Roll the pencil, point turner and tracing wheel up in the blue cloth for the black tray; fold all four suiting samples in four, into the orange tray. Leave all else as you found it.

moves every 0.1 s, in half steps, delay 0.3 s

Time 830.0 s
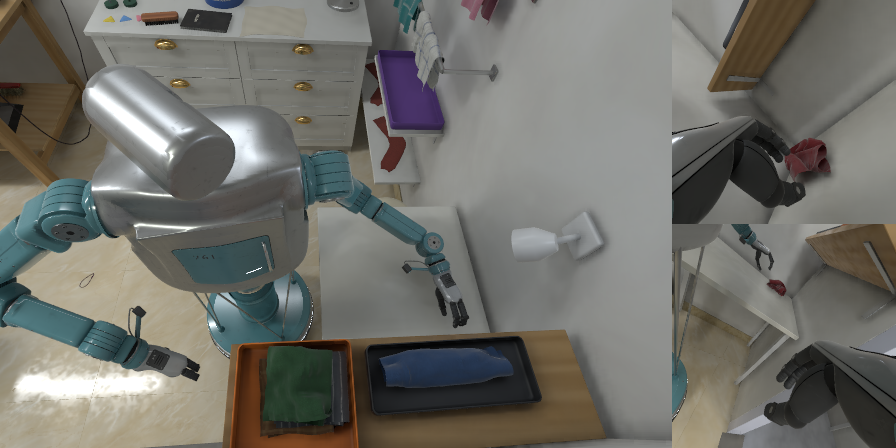C560 R423746279508600497594492468033t515523625i521571626m504571625e330685310 L606753315525577442470563571047t515484624i521422625m504422625e529713390

L524522470491496495500
L520516471
L515512474
L513510475
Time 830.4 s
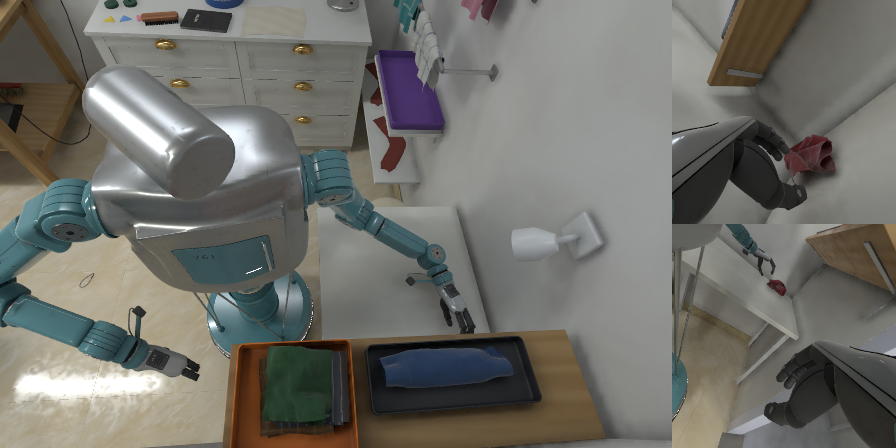C560 R423746279508600497594492468033t515523625i521571626m504571625e330685310 L612758309529572437470570565049t515485624i521421625m504421625e532716378

L511510475
L511508475
L511506475
L510504478
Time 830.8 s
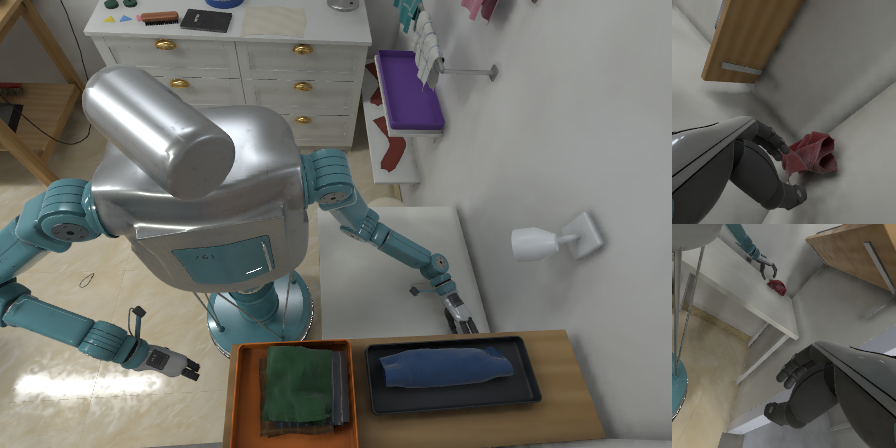C560 R423746279508600497594492468033t515523625i521571626m504571625e330685310 L615761303531571436470571564049t515485624i521421625m504421625e536716372

L508502483
L507500486
L508498483
L508500483
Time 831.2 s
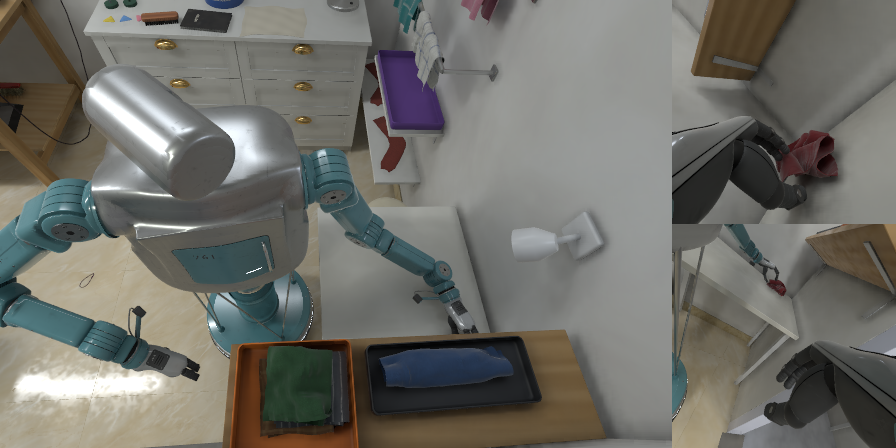C560 R423746279508600497594492468033t515523625i521571626m504571625e330685310 L617762298531571436470571564049t515485624i521421625m504421625e538716367

L507500486
L504494489
L503492492
L502490495
